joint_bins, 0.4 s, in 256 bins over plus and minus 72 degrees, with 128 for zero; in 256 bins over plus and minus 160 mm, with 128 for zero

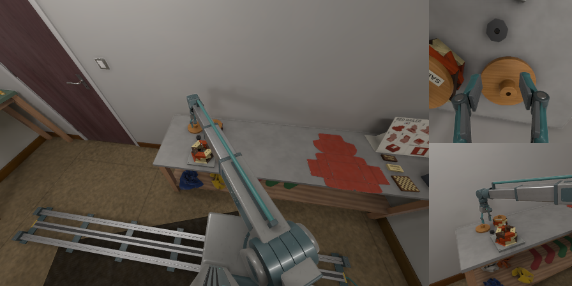R joints -30 85 194 194 0 -85 14, 780 422 98, -1 0 -100, -27 96 0, 53. Torso joints 552. Base. Camera 29 180 899, 60 8 -80, 14 -99 0

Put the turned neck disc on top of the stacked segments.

128 127 144 144 128 130 116 141 128 128 128 128
